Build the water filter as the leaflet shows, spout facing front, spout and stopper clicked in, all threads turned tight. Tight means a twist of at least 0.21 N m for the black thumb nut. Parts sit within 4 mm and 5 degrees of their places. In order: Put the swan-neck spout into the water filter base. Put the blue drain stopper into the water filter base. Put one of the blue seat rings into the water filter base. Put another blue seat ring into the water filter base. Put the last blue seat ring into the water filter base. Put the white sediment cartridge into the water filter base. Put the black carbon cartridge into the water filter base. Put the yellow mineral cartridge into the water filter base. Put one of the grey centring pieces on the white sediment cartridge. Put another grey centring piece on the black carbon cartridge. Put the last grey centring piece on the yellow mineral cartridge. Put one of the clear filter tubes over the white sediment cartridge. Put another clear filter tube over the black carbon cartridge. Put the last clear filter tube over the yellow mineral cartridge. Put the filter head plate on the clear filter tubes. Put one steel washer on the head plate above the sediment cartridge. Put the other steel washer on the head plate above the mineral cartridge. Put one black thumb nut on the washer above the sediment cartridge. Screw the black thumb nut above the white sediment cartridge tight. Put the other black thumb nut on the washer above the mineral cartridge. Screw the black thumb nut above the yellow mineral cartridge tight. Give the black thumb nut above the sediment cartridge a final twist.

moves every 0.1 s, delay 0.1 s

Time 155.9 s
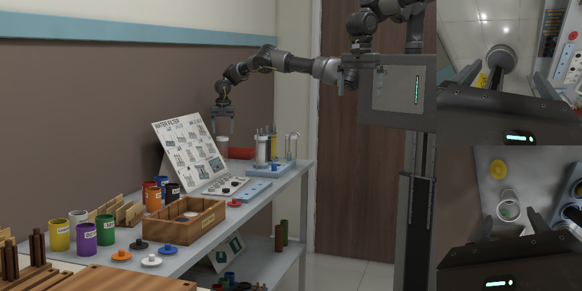C509 R508587877500600500599500490072e555499835 L613526665500600500421500561110e673443644

R499509500
R500514500
R500517500
R500516500
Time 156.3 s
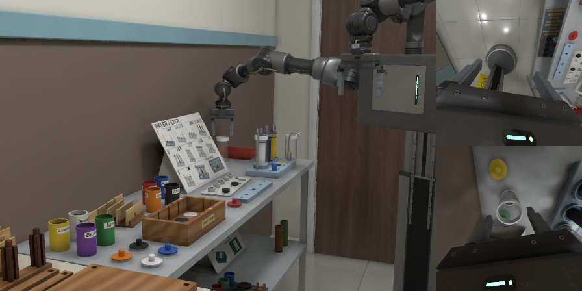C509 R508591877500600500599500490072e555502836 L613526665500600500421500561110e673443644

R500513500
R500508499
R501504500
hold
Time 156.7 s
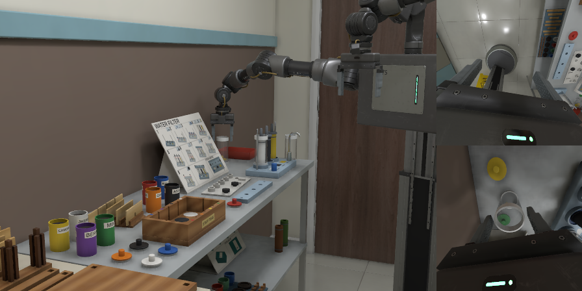C509 R508597877500600500599500490072e555506836 L613526665500600500421500561110e673443644

R500500500
R500500499500500500460
R500500500500500500460
R500499500500500500460
R501499500500500500460
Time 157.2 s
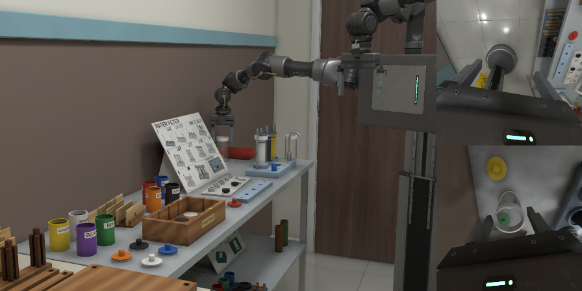C509 R508597877500600500599500490068e555506836 L613526665500600500421500561110e673443644

R501500500500500500460
R500500500500500500490
R500500500500500500490
R500500500500500500490
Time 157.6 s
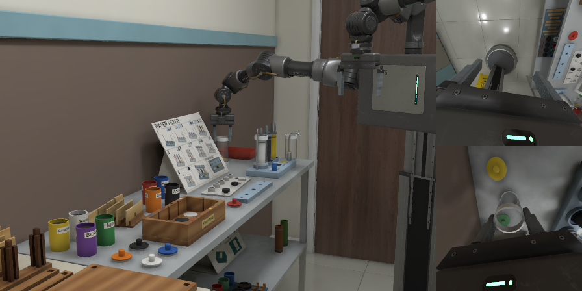C509 R508597877500600500599500490057e555506837 L613526665500600500421500561110e673443644

hold
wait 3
R501492500
R502484499500501500500
R506474494500502500500
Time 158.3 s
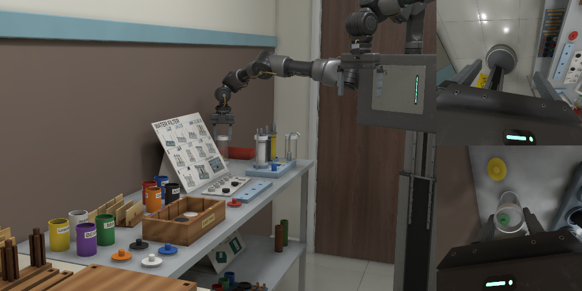C509 R508595877500600500599500489057e555505836 L613526665500600500421501561110e673443644

R513466491500503500500
R521459486500505499500e498456473
R527455483500507499500
R531455482500507499500
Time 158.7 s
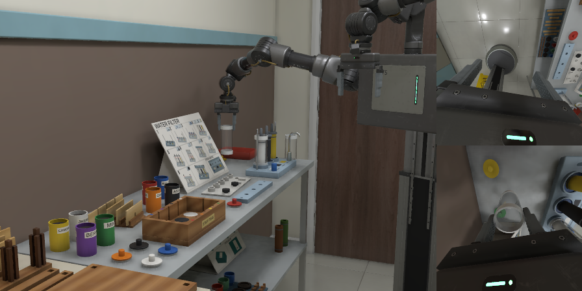C509 R514581873500600500599500483057e554492828 L613526665500600500421501561110e673443644

R533456481500507499500
R533458480500507499500
R533460479500507499500
R535461478499507499500
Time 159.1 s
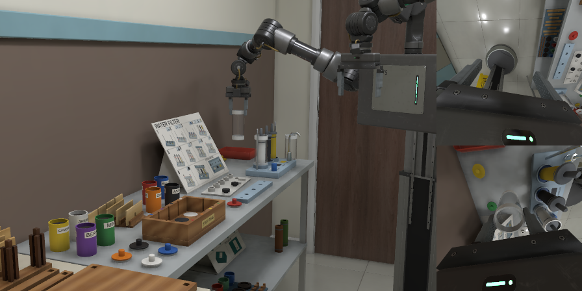C509 R528562865499600500596501473057e555474813 L613526665500600500421501561110e673443644

R536462478499507499500
R538464477500507499500e515470468
R540468476500506499500e516473468
R542476475500506499500e514480468
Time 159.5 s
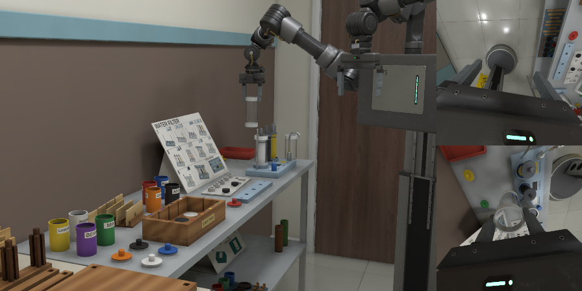C509 R543546856499600500593501463057e561460799 L613526665500600500421501561110e673443644

R541488475499506499500e509488470
R528511482499505499500e497503483
R513530492e487516496
R503533499e485519502
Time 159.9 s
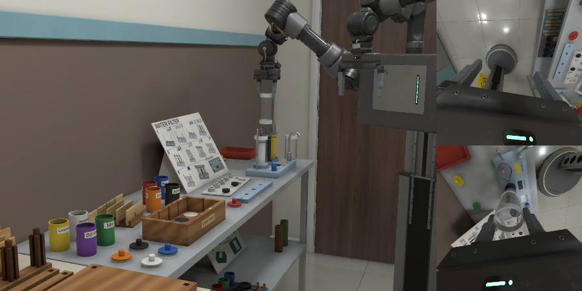C509 R558545847499600500590501456057e564455788 L614526665500600500421500561110e673443644

R500524501e490513503
R500511500
R502502499
hold
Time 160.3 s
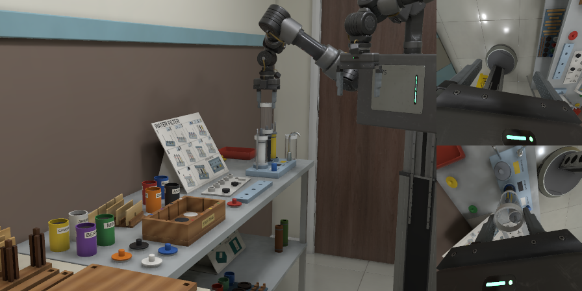C509 R557554847500600499590500456057e560461789 L613526666500600499421501561110e673443644

hold
R500501500
R499503501501500499500
R500505501
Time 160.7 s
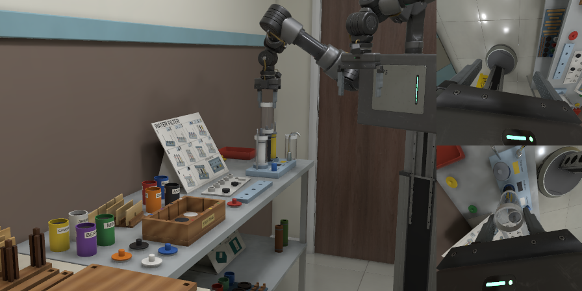C509 R558554847500600500590500456057e560461789 L613526665500600500421500561110e673443644

R500506500
R501507499
R501510499
R500519500
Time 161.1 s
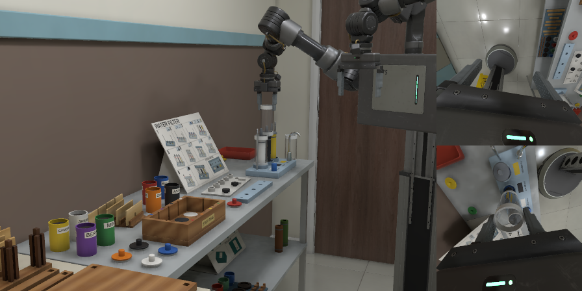C509 R558557847500600500590500456057e558464789 L613526665500600500421500561110e673443644

R500529500
R500537500
R500540500
R500537500
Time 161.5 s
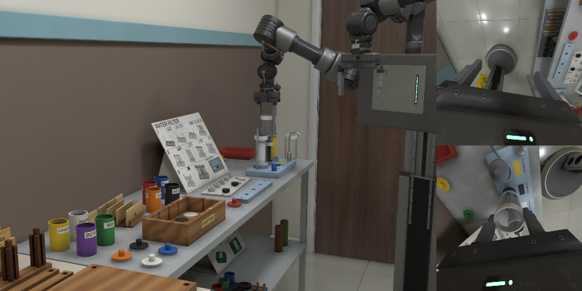C509 R558570847501600500590500456057e554471791 L613526665500600500421500561110e673443644

R500531500
R501524499e495514508
R501517499
R501511500
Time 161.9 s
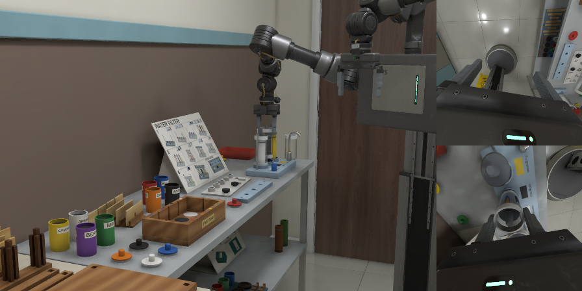C509 R558583847500600500590500456057e549481795 L613527665500600500421500561110e673443644

R500507500
R500506500
R500505500
R500504500
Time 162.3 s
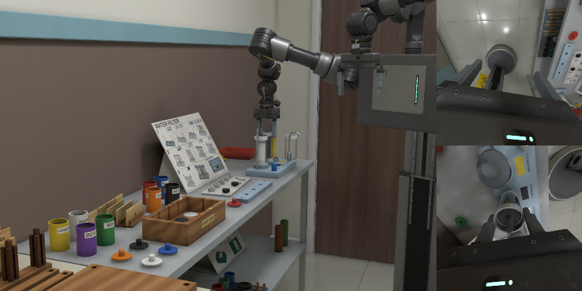C509 R558587847500600500590500456057e548483796 L613526665500600500421500561110e673443644

R500503500
R501502500
hold
hold
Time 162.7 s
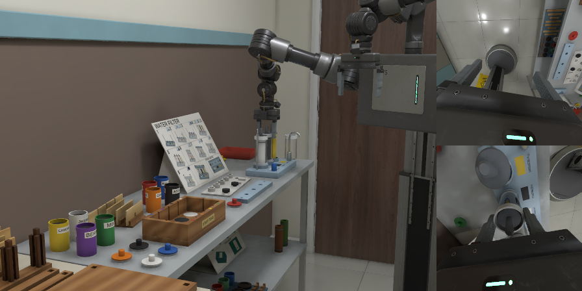C509 R558588847500600500590500456057e548485796 L613526665500600500421500561110e673443644

hold
R500500500500500500511
hold
hold
hold
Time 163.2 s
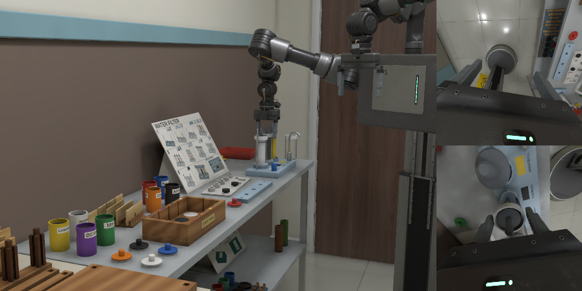C509 R558588847500600500590500456068e548485796 L613526665500600500421500561110e673443644

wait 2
R500494500
R501486500
R502476501
R504468504500500500504
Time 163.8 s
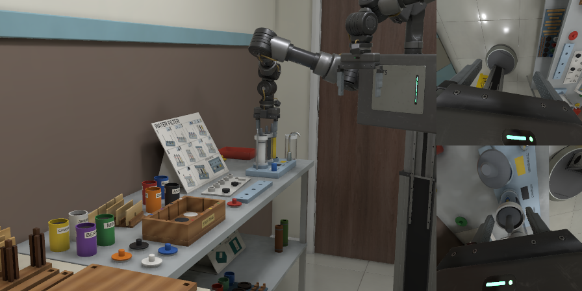C509 R558585847500600500590500456068e549483796 L613526665500600500421501561110e673443644

R511465514500501500500
R520468525500502500500
R526477535499502499500
R530486540499502499500
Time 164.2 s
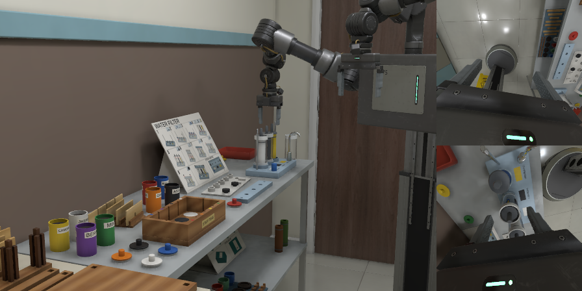C509 R562571853500600501589501455072e553474798 L613527665500600500421500561110e673443644

R532495543500502500500
R531502542500502500500
R531508541500502500500e512507548
R531513540500502500500e514510548
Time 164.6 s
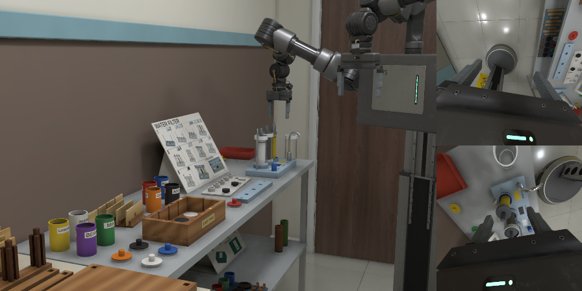C509 R575568870500600500588500452072e557473817 L613526665500600500421500561110e673443644

R530519538501502500500
R527525535501502500500
R520529526
R514530518500501500500
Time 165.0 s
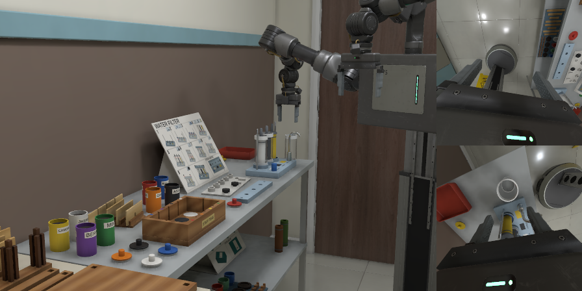C509 R587576887500600500586500450072e563480837 L613526665500600500421500561110e673443644

R507525509
R503517503501501500500
R501508501
hold
